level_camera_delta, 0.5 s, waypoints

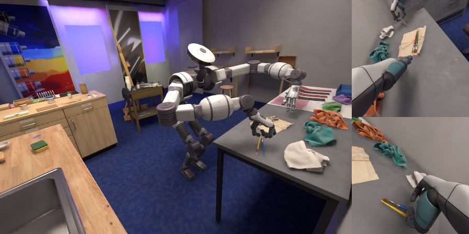R 477 552 835, 1 100 1, 87 0 -50, 8, tips 24 38 133, 26 78 136, 9 54 93. L 916 542 1277, 12 97 21, 47 -24 85, 35, tips 73 -128 92, 38 -177 119, 6 -189 126. Base. Camera 1407, -3 41 91, 100 8 0

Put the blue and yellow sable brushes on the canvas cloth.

R490503487499497499501t500500500i500499500m500500500 L500500500500500500499t500500500i500500501m500500500
